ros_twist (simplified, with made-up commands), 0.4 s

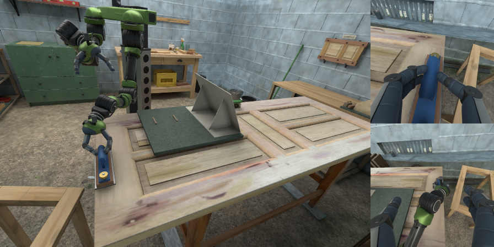R 500 467 1156, 32 75 -57, 92 -39 0, 124, tips 0 -71 146, 12 70 147, -12 70 146. L 642 670 885, 32 78 -54, 92 -40 -3, 18, tips 0 16 142, 12 -17 145, -12 -21 146. Base. Camera 904 1234 1373, -73 -46 -51, -58 81 10

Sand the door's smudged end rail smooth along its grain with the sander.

right_twist: {linear: {x: 0.000, y: 0.000, z: 0.000}, angular: {x: 0.00, y: 0.00, z: 0.00}}
right_gripper: {position: 0.124}
right_thumb: {thumb_x: 0.000, thumb_y: 0.000, thumb_z: 0.000}
right_index: {index_x: 0.000, index_y: 0.000, index_z: 0.000}
right_middle: {middle_x: 0.000, middle_y: 0.000, middle_z: 0.000}
left_twist: {linear: {x: -0.190, y: -0.329, z: -0.001}, angular: {x: 0.00, y: 0.00, z: 0.00}}
left_gripper: {position: 0.003}
left_thumb: {thumb_x: 0.000, thumb_y: 0.000, thumb_z: 0.000}
left_index: {index_x: 0.000, index_y: 0.000, index_z: 0.000}
left_middle: {middle_x: 0.000, middle_y: 0.000, middle_z: 0.000}
cmd_vel: {linear: {x: 0.000, y: 0.000}, angular: {z: 0.000}}
